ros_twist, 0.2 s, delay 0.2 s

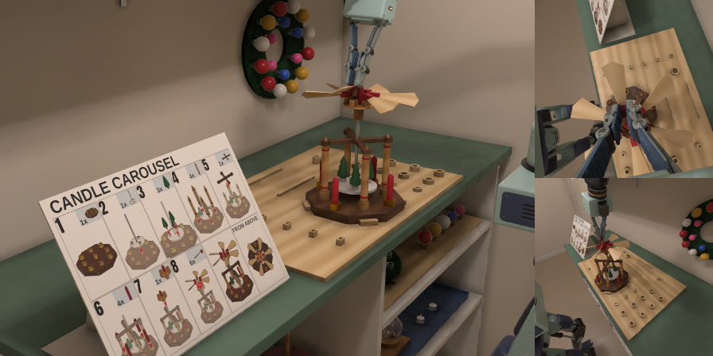R 461 60 319, 1 35 -94, 100 -1 0, 11. Base. Camera -272 1395 649, 55 -76 -35, -81 -59 0

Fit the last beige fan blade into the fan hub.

twist: {linear: {x: 0.001, y: 0.005, z: -0.035}, angular: {x: 0.02, y: -0.02, z: -0.02}}
gripper: {position: 0.000}
cmd_vel: {linear: {x: 0.000, y: 0.000}, angular: {z: 0.00}}
